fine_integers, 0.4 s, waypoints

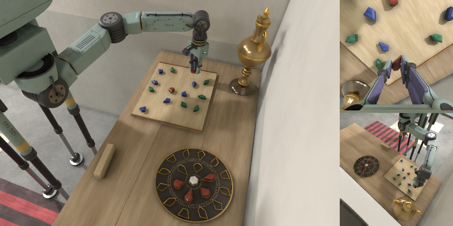R 593 529 75, 0 1 -100, -86 51 0, 21. Base. Camera 862 -341 794, -28 59 -76, 90 43 0
59317,52852,7495,-15568,27246,103,2129,0,0,0

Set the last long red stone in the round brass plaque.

61540,45339,8011,-6195,30851,-58,46,2,0,0
